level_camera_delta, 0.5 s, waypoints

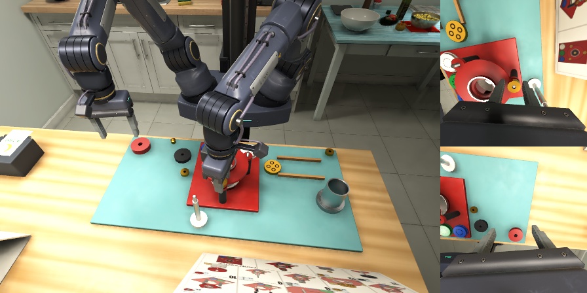R -287 452 478, 0 100 0, -100 0 -6, 78. L -8 515 357, 0 100 0, -37 1 -93, 37. Base. Camera 1495, -2 73 68, 100 3 0

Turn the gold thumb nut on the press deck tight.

R500500500500499500500 L500500500500439500477 B500500500
